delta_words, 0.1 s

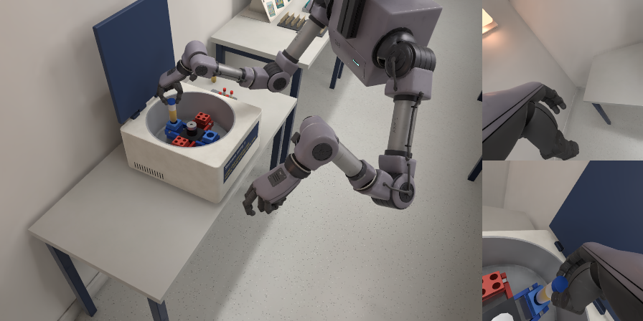R -237 928 1231, -1 100 -1, -100 -1 -6, 24, tips 15 25 124, 22 64 126, 5 64 125, -12 43 56, -28 40 51. L 91 782 617, 0 100 -1, 95 0 32, 62, tips 15 -8 125, 24 -85 125, 5 -85 126, -11 -40 66, -27 -38 59. Base. Camera 1183, 3 71 70, 100 -4 0

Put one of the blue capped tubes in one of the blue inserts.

R down 12 close 15t501512497i499492498m500495498r500499501l500500500 L right 0t500500500i500500500m500500500r500500499l500500500
